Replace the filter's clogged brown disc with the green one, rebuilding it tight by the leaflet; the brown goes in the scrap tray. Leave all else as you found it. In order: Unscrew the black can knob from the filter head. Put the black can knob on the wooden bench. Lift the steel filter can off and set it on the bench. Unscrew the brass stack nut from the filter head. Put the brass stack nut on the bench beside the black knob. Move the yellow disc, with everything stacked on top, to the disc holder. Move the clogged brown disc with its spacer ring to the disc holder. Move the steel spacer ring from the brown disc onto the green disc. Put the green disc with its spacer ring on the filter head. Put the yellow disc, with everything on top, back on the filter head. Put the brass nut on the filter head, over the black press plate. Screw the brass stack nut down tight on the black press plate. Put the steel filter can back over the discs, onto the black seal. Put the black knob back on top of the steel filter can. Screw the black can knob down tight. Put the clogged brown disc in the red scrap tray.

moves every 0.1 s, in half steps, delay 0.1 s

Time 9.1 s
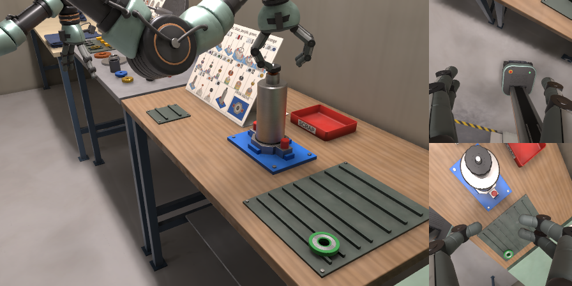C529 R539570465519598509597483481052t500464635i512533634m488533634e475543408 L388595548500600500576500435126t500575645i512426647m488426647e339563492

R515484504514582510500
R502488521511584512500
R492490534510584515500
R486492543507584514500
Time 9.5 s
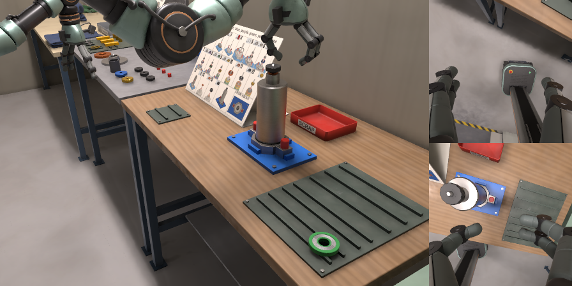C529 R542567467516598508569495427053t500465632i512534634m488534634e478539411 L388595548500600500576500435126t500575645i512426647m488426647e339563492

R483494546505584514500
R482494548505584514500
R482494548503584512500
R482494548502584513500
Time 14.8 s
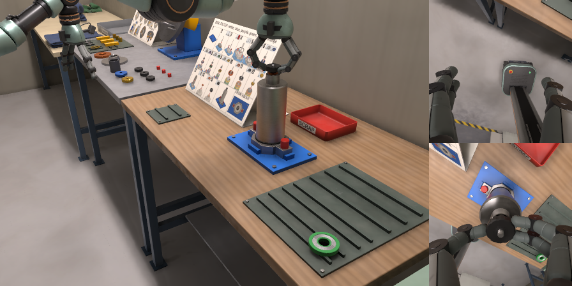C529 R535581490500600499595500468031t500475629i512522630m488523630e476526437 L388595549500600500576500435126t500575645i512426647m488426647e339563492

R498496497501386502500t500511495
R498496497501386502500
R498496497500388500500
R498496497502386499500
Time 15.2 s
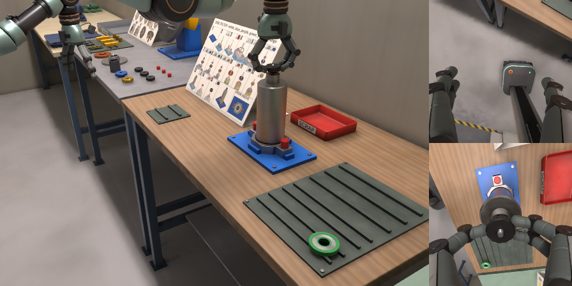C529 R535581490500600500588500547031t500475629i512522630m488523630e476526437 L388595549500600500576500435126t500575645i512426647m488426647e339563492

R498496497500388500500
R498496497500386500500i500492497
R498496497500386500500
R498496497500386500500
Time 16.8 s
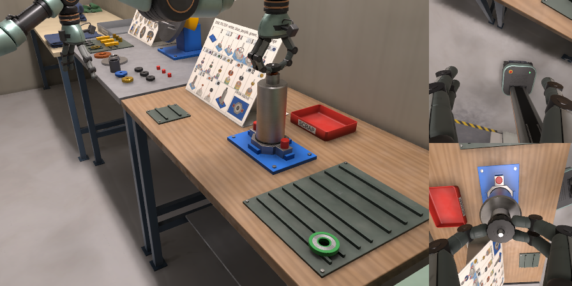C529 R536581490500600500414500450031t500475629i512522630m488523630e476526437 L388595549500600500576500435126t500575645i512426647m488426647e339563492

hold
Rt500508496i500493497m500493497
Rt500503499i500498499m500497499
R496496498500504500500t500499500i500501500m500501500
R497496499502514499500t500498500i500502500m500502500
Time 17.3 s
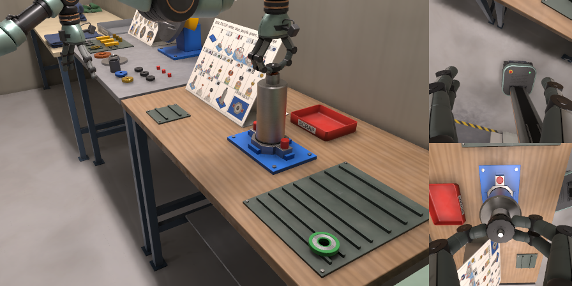C529 R536581490500600500414500448032t500474629i512523630m488524631e476526437 L388595549500600500576500435126t500575645i512426647m488426647e339563492

R497498499502530499500t500497500i500503500m500503500
R498498497500564500500t500496500i500504500m500504500
R498498497500596500500i500506500m500504500
R498498497500608500500i500504500
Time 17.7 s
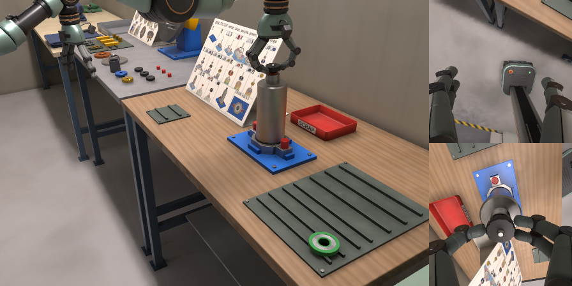C529 R536581490500600500402500481040t500470629i512527631m488527631e476526437 L388595549500600500576500435126t500575645i512426647m488426647e339563492

R496498498500610500500m500502500
R496496498500610500500
R496496498500614500500
R498498497500612500500
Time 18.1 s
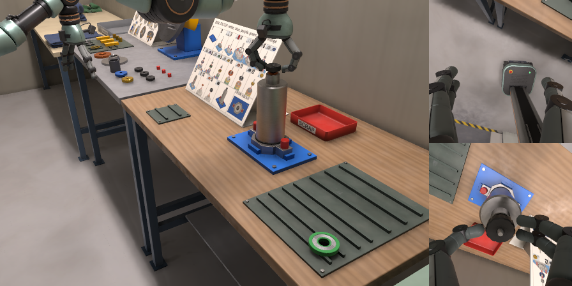C529 R536581490500600500419500558044t500469630i512530631m488530631e475526437 L388595549500600500576500435126t500575645i512426647m488426647e339563492

R498498497500612500500
R498498497500612500500
R498498497500612500500
R496496498500614500500
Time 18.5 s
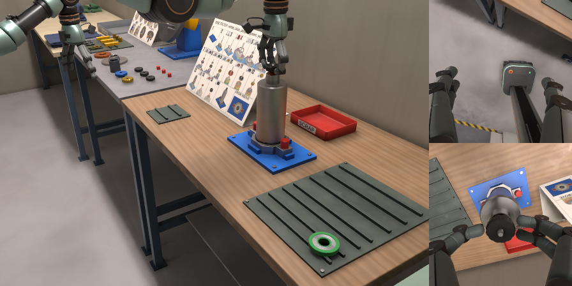C529 R535581490500600500488500599044t500469630i512530631m488530631e476526437 L388595549500600500576500435126t500575645i512426647m488426647e339563492

R496496498500612500500
R496498498500614500500
R496498498500612500500
R499496498500612500500
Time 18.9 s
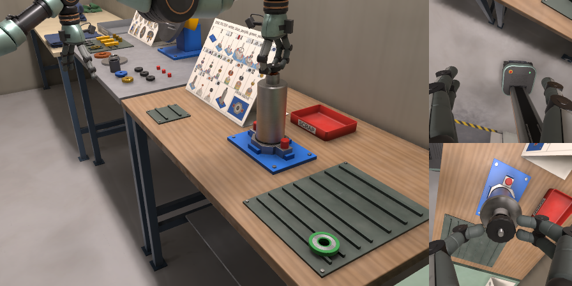C529 R535581490500600500565500576044t500469630i512530631m488530631e476526437 L388595549500600500576500435126t500575645i512426647m488426647e339563492

R499496498500612500500
R498498497500612500500
R496498498499610498500
R496498498499612498500
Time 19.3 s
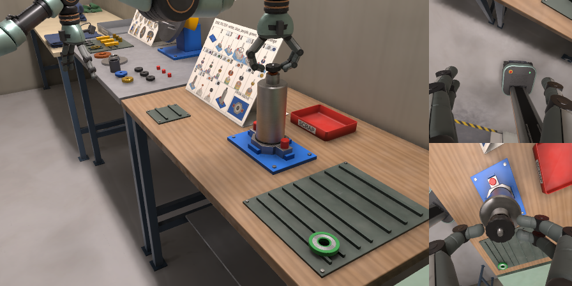C529 R536581490499600500600501505044t500469630i512530631m488530631e476525437 L388595549500600500576500435126t500575645i512426647m488426647e339563492

R497498499502612499500
R496498498502614499500
R498496497500612500500
R498496497500612500500
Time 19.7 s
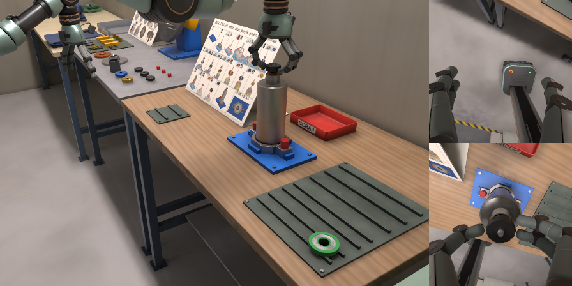C529 R535581490500600500571500430044t500469630i512530631m488530631e476526437 L388595549500600500576500435126t500575645i512426647m488426647e339563492

R499498498500612500500
R496498498500612500500
R496496498500612500500
R496498498500614500500
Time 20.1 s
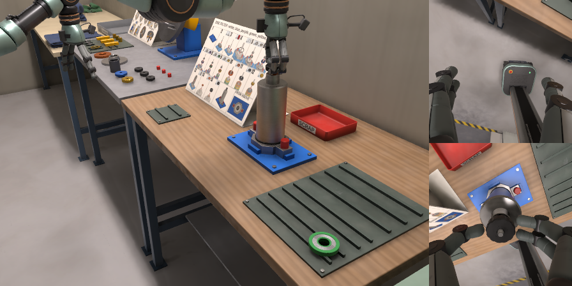C529 R535581490500600500497500400044t500469630i512530631m488530631e476526437 L388595549500600500576500435126t500575645i512426647m488426647e339563492

R498498497500606500500
R499498498500568500500
hold
hold
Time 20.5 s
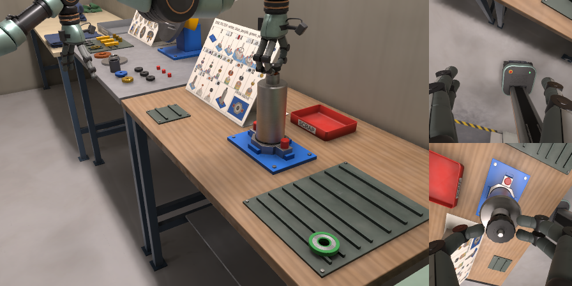C529 R536581490500600500440500420044t500469630i512530631m488530631e476526437 L388595549500600500576500435126t500575645i512426647m488426647e339563492

hold
Rt500507500i500495500m500495500
hold
Ri500495500m500495500
R496498498500496500500t500498500i500495500m500495500
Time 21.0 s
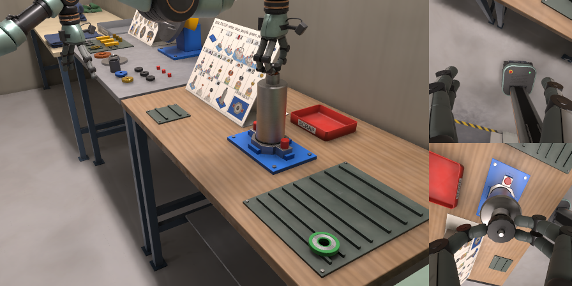C529 R536581490500600500441500420035t500474630i512526631m488526631e476526437 L388595549500600500576500435126t500575645i512426647m488426647e339563492

R495498496500486500500t500501499i500498499m500497499
R496496498500470500500t500509495i500492496m500492496
R498496497500436500500t500518491i500487494m500487494
R499496498500406500500t500519490i500486493m500486493
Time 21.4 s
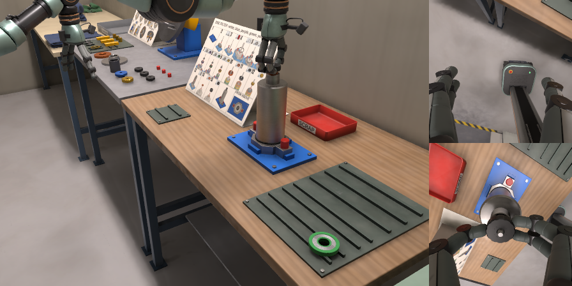C529 R535581490499600500455500411032t500474629i512523630m488523630e476526437 L388595549500600500576500435126t500575645i512426647m488426647e339563492

R498496497502392499500t500519491i500485494m500485494
R498494497502390499500t500518492
R498494497500386500500t500516492
R498496497500388500500i500487495m500487495
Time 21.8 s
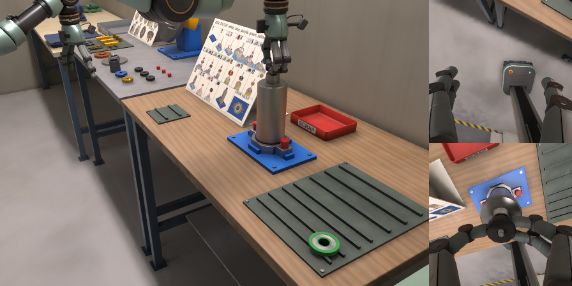C529 R535581490500600500531500405030t500476629i512523630m488522630e476526437 L388595549500600500576500435126t500575645i512426647m488426647e339563492

R498496497502386499500t500514493i500488495m500488495
R498496497502388499500t500513494i500489496m500489496
R498496497500386500500t500512494i500490496
R498496497500386500500m500490496
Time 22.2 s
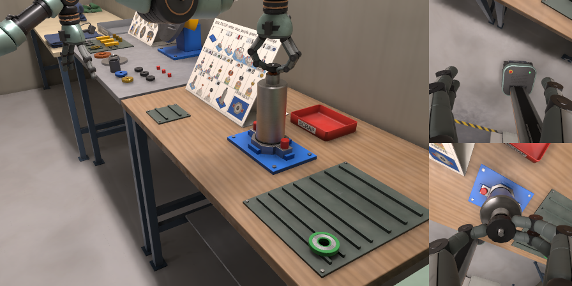C529 R535581490500600500591500459030t500476629i512523630m488523630e475526437 L388595549500600500576500435126t500575645i512426647m488426647e339563492

R499496498500388500500
R499496498500388500500t500511495i500491496m500491496
R499496498500386500500
R499496498500386500500
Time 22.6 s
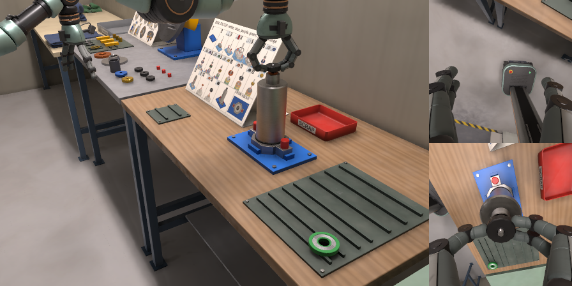C529 R535581490500600500592500539030t500475629i512523630m488523630e475526437 L388595549500600500576500435126t500575645i512426647m488426647e339563492

R497496499500386500500t500511495i500491497
R497496499500386500500
R497496499500390500500
R497496499500388500500
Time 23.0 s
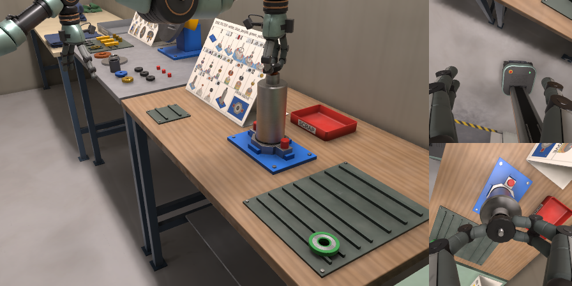C529 R535581490500600500534500594031t500475629i512523630m488523630e475526437 L388595549500600500576500435126t500575645i512426647m488426647e339563492

R497496499500386500500
R496496498500388500500
R496496498500388500500
R496496498498386501500
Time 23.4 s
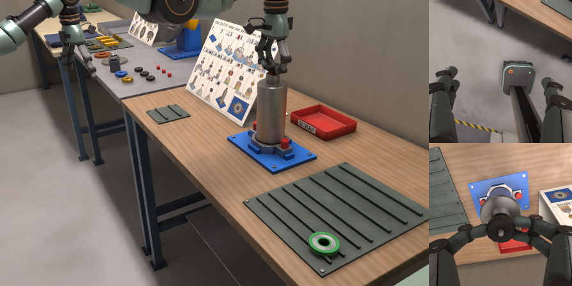C529 R536581490500600501455500589031t500475629i512523630m488523630e475526436 L389595549500600500576500435126t500575645i512426647m488426647e339563492

R496496498498386501500
R496496498500386500500
R496496498502386499500
R496496498500388500500
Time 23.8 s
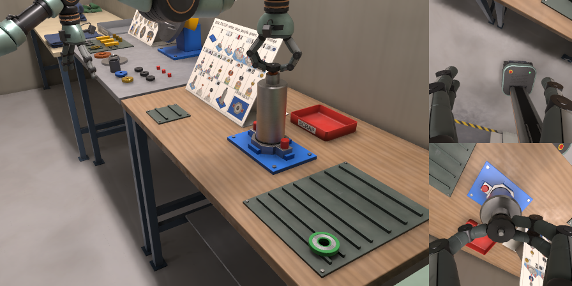C529 R536581490500600500404500527031t500475629i512523630m488523630e476526437 L388595549500600500576500435126t500575645i512426647m488426647e339563492

R496496498500386500500
R496496498500396500500
R496496498502432499500
hold
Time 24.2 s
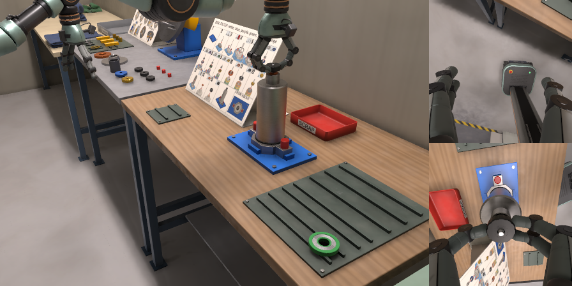C529 R536581490499600500412499452031t500475629i512523630m488523630e476525437 L388595549500600500576500435126t500575645i512426647m488426647e339563492

hold
hold
Rt500505498i500495499m500496499
R496496498500502500500t500499500i500499500m500499500
R496496498500514500500t500499500i500501500m500501500
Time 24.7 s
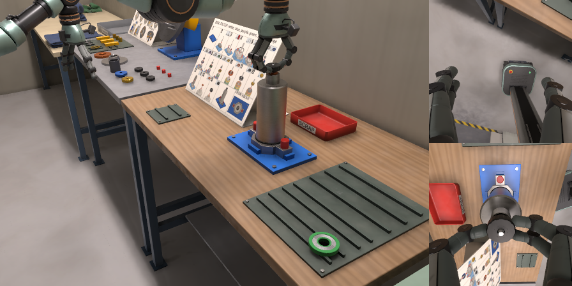C529 R536581490500600500414500448031t500475629i512523631m488523631e476526437 L388595549500600500576500435126t500575645i512426647m488426647e339563492

R496498498500532500500t500498500i500503500m500503500
R498498497500564500500t500497500i500504500m500504500
R498498497500594500500t500495501i500506500m500505500
R498498497500608500500
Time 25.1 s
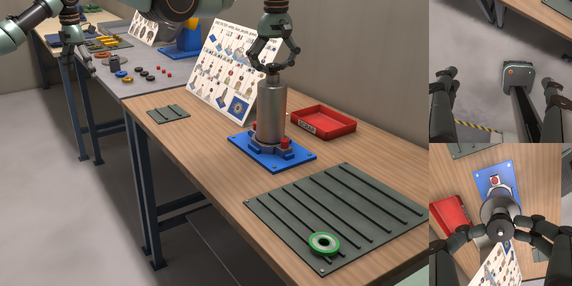C529 R536581490500600500402500480038t500471630i512526631m488526631e476526437 L388595549500600500576500435126t500575645i512426647m488426647e339563492

R496498498500612500500t500498500
R496498498500612500500t500500499i500501500
R496498498500614500500
R498496497500614500500
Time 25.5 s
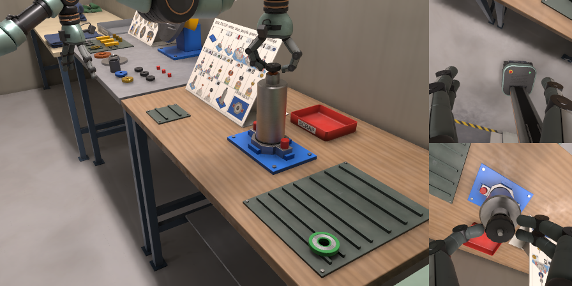C529 R535581490500600500418500558044t500469630i512530631m488529631e476526437 L388595549500600500576500435126t500575645i512426647m488426647e339563492

R498496497500614500500
R498498497500610500500
R498498497500610500500
R497498499500612500500
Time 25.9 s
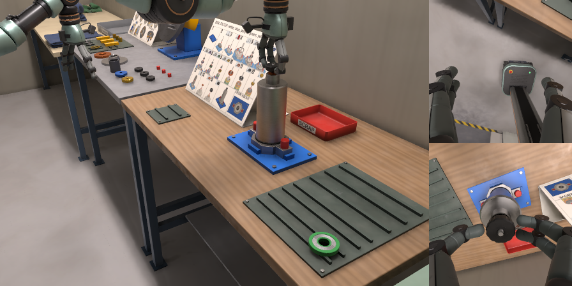C529 R535581490500600500488500599044t500469629i512530631m488529631e476526437 L388595549500600500576500435126t500575645i512426647m488426647e339563492

R497496499500612500500
R496496498500614500500
R498498497500614500500
R498498497500610500500
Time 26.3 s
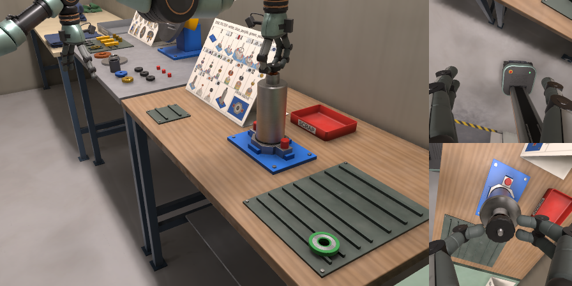C529 R535581490500600500565500576044t500469629i512530631m488529631e475526437 L388595549500600500576500435126t500575645i512426647m488426647e339563492

R498496497500610500500
R496498498500612500500
R496498498500614500500
R497498499500614500500
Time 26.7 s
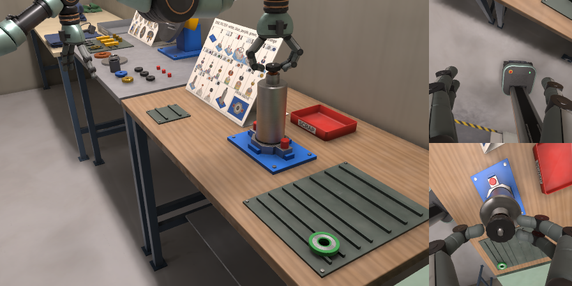C529 R535581490500600500600500504044t500469629i512530631m488529631e476526437 L388595549500600500576500435126t500575645i512426647m488426647e339563492

R497496499500612500500
R496496498500614500500
R498498497499612498500
R498498497499612498500
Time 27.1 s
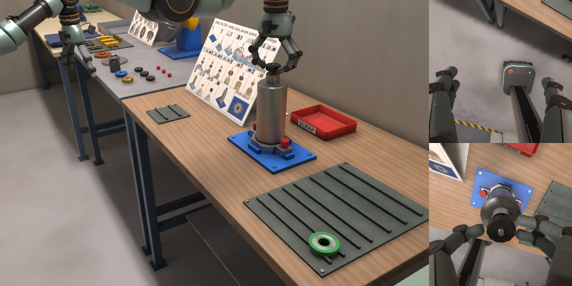C529 R535581490500600500572500430044t500469629i512530631m488529631e476526437 L388595549500600500576500435126t500575645i512426647m488426647e339563492

R497498499500614500500
R496498498500612500500
R498498497500612500500
R498496497500614500500
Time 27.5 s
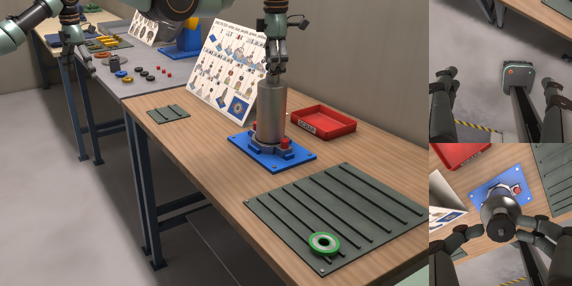C529 R535581490500600500497500400044t500469629i512530631m488529631e476526437 L388595549500600500576500435126t500575645i512426647m488426647e339563492

R498496497500606500500
R499496498499568498500
hold
R496498498
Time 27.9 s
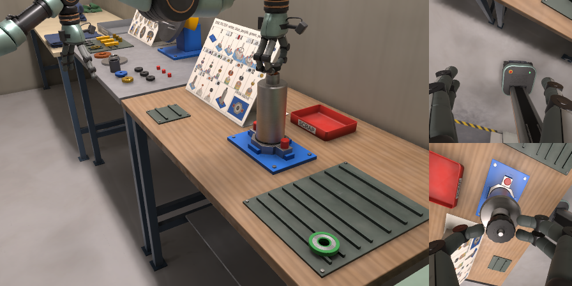C529 R536581490500600499440500420044t500469629i512530631m488529631e476525437 L388595549500600500576500435126t500575645i512426647m488426647e339563492

R496498498
hold
hold
Rt500506500i500495500m500495500
hold
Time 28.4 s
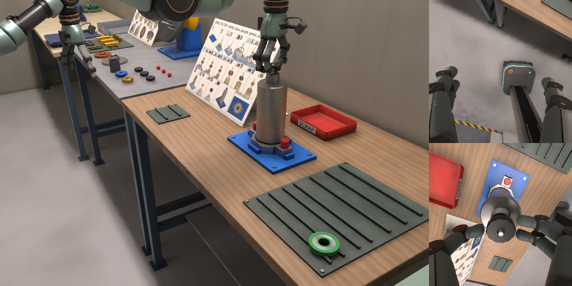C529 R536581490500600499440499420044t500469629i512530631m488529631e476525437 L388595549500600500576500435126t500575645i512426647m488426647e339563492

Rt500505500i500495500m500495500
R496498498503496501500t500501500i500495500m500495500
R496498498503486501500t500501499i500497499m500497499
R498498497500470500500t500509495i500491496m500491496
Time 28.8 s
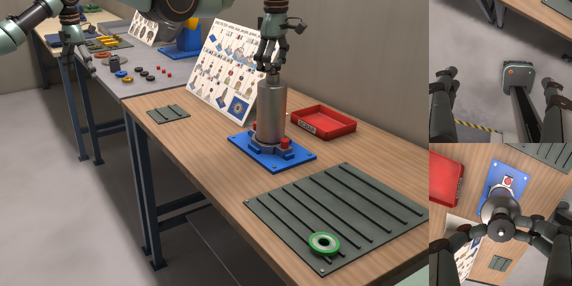C529 R535581490500600500442500418034t500473630i512524631m488524631e476526437 L388595549500600500576500435126t500575645i512426647m488426647e339563492

R498498497500436500500t500517491i500486493m500487493
R497496499500406500500t500518491i500486493m500486493
R497496499500392500500t500518491i500485493m500485493
R498494497502386499500t500517492i500486494m500485494
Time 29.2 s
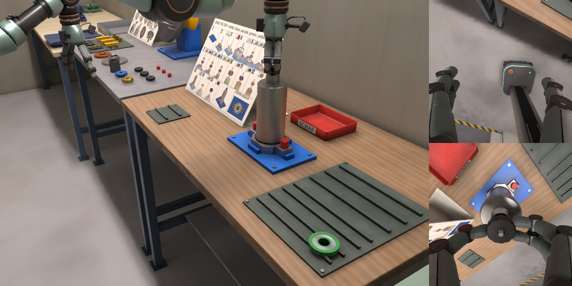C529 R535581490499600500490500400030t500476628i512523630m488522630e476526437 L388595549500600500576500435126t500575645i512426647m488426647e339563492

R498494497502386499500t500516493i500486495m500486495
R498496497500388500500t500515493i500487495m500487495
R498496497500388500500t500514493i500488495m500488495
R499496498500388500500t500512495i500489496
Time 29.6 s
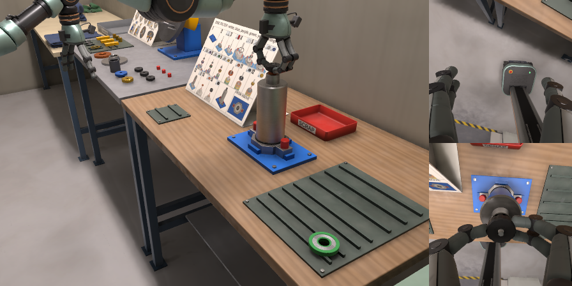C529 R535581490500600500566500425030t500476629i512523630m488522630e476526437 L388595549500600500576500435126t500575645i512426647m488426647e339563492

R499496498500386500500i500490496m500489496
R499496498502386499500t500511495m500490496
R497496499502386499500i500491496
R497496499500388500500t500510496i500491497
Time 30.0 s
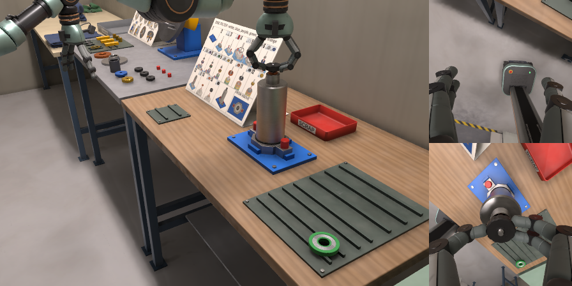C529 R535581490500600500600500498030t500475629i512523630m488522630e476526437 L388595549500600500576500435126t500575645i512426647m488426647e339563492

R497496499500386500500m500491497
R497496499500388500500i500492497
R497496499500388500500
R497498499500386500500
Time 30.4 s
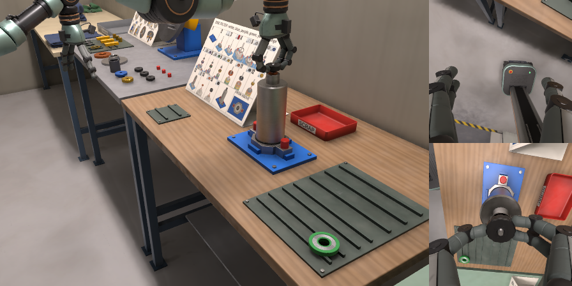C529 R535581490500600500569500572030t500475629i512523631m488522631e475526437 L388595549500600500576500435126t500575645i512426647m488426647e339563492

R497498499500386500500
R497496499500386500500
R497496499500388500500t500509496m500492497
R496498498500388500500
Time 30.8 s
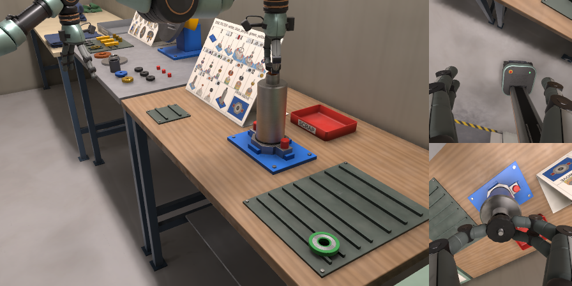C529 R536581490500600500493500600031t500475629i512523631m488522631e475526437 L388595549500600500576500435126t500575645i512426647m488426647e339563492

R496498498500388500500
R496498498500388500500
R496496498500388500500
R496496498500388500500
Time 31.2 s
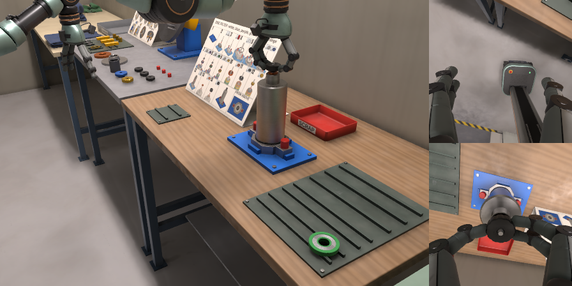C529 R536581490500600501422500563031t500475629i512523631m488522631e476526437 L388595549500600500576500435126t500575645i512426647m488426647e339563492

R497498499500386500500
R496498498500388500500
R496496498499388498500
R496498498499396498500
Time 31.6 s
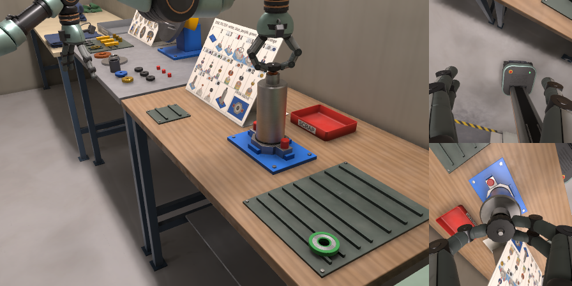C529 R536581490500600500401500485031t500475629i512523631m488522631e476526437 L388595549500600500576500435126t500575645i512426647m488426647e339563492

R496498498500434500500
R496496498500474500500
hold
hold
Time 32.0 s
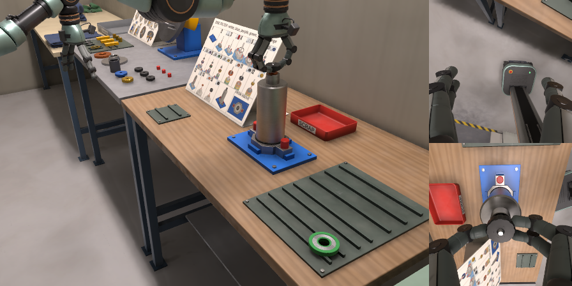C529 R535581490500600500415500448031t500475629i512523631m488522631e476526437 L388595549500600500576500435126t500575645i512426647m488426647e339563492

Rt500508497i500494498m500493497
R496498498500504500500t500503499i500498499m500498499
R496498498500514500500t500499500i500501500m500501500
R498498497500530500500t500498500i500502500m500502500
R498498497500564500500t500497500i500503500m500503500
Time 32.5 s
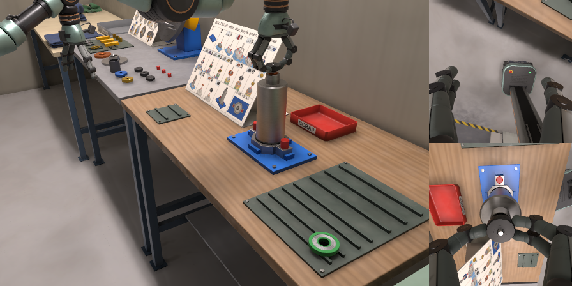C529 R535581490500600500412500452033t500474629i512523631m488523631e476526437 L388595549500600500576500435126t500575645i512426647m488426647e339563492

R498498497500596500500t500496501i500504500m500504500
R497496499502610499500t500495501i500506500m500506500
R498496497500614500500t500497500i500504500m500504500
R498498497500612500500t500500499
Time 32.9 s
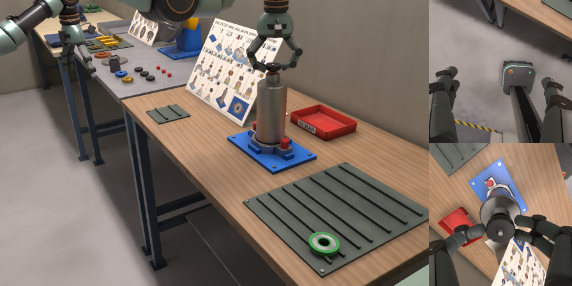C529 R535581490500600500401500510041t500469630i512528631m488527631e476526437 L388595549500600500576500435126t500575645i512426647m488426647e339563492

R498498497500614500500
R496498498500612500500t500501500
R496496498500612500500
R496496498500612500500
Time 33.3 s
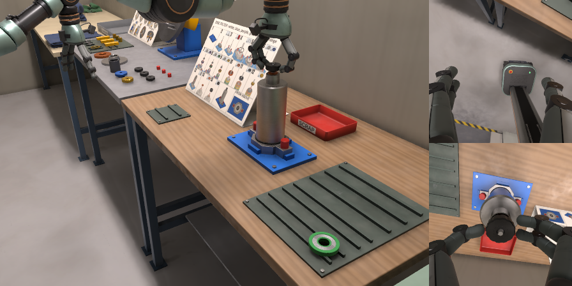C529 R535581490500600500440500580044t500469629i512530631m488530631e476526437 L388595549500600500576500435126t500575645i512426647m488426647e339563492

R496498498500612500500
R497498499500612500500
R499498498500614500500
R498496497500614500500
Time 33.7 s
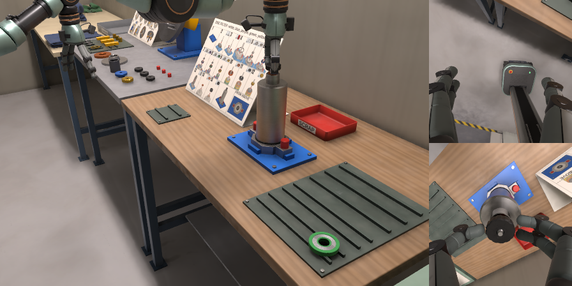C529 R535581490500600500517500598044t500469630i512530631m488530631e476526437 L388595549500600500576500435126t500575645i512426647m488426647e339563492

R498498497500612500500
R496498498500614500500
R496498498500614500500
R496496498500612500500
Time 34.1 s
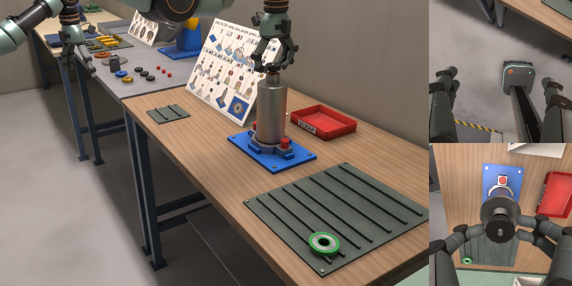C529 R535581490500600500585500553044t500469630i512530631m488530631e476526437 L388595549500600500576500435126t500575645i512426647m488426647e339563492

R498498497500612500500
R499498498500612500500
R499498498500614500500
R497496499499614498500
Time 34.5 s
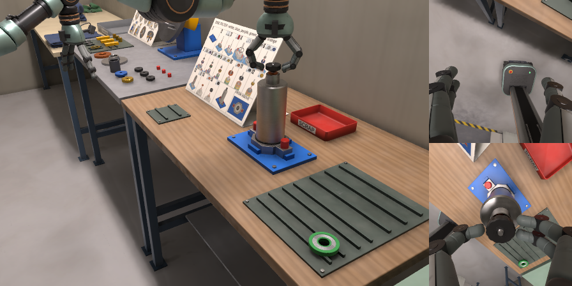C529 R535581490500600500597500475044t500469630i512530631m488530631e476526437 L388595549500600500576500435126t500575645i512426647m488426647e339563492

R496496498499612498500
R496496498500610500500
R498498497500612500500
R498498497500612500500
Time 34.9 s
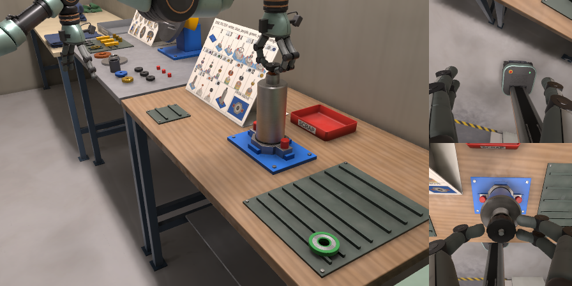C529 R535581490500600500546500411044t500469630i512530631m488530631e476526437 L388595549500600500576500435126t500575645i512426647m488426647e339563492

R498498497500614500500
R498498497500612500500
R496498498500604500500
R496496498500568500500
